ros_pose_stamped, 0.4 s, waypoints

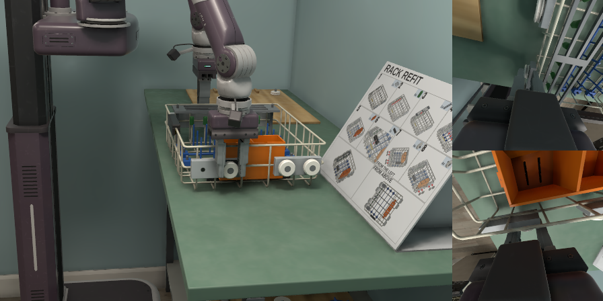R 320 -579 59, 0 -1 -100, 100 2 0, 34. L 322 -156 103, 1 2 -100, 3 -100 -2, 17. Base. Camera 94 -1662 459, 18 93 -31, 98 -18 4
right_pose: {position: {x: 0.3204, y: -0.5787, z: 0.0586}, orientation: {x: 0.699, y: 0.715, z: -0.003, w: 0.004}}
right_gripper: {position: 0.0344}
left_pose: {position: {x: 0.3223, y: -0.1561, z: 0.1032}, orientation: {x: -1.000, y: -0.014, z: -0.003, w: 0.009}}
left_gripper: {position: 0.0170}
base: {forward: 0.0000, left: 0.0000, turn_left: 0.000}

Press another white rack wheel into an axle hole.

right_pose: {position: {x: 0.3204, y: -0.5798, z: 0.0593}, orientation: {x: 0.699, y: 0.715, z: 0.004, w: -0.005}}
right_gripper: {position: 0.0246}
left_pose: {position: {x: 0.3222, y: -0.1552, z: 0.1033}, orientation: {x: -1.000, y: -0.013, z: -0.004, w: 0.001}}
left_gripper: {position: 0.0196}
base: {forward: 0.0000, left: 0.0001, turn_left: 0.000}
